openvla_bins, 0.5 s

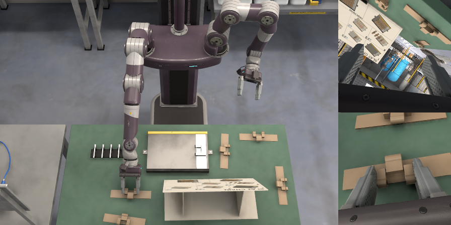R -179 363 1827, -1 99 15, -100 -2 3, 57. L 393 -85 1946, -15 98 -15, 91 20 36, 94. Base. Camera 1775, -2 -51 -86

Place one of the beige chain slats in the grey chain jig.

136 96 98 129 122 116 122 128 128 128 128 128 128 255 128 128 128
